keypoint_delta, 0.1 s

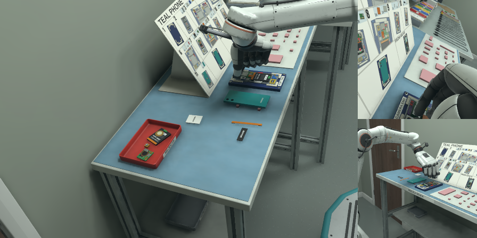R 107 674 1035, -15 99 8, 47 0 88, 0, tips 25 53 154, 26 81 157, 9 61 104, -14 57 91, -31 56 81. Base. Camera 710, -9 63 77, 99 15 0

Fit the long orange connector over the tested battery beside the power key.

R506490461501500499501500499t500499501i500501500m500500502r500500502l500500503 B500500500
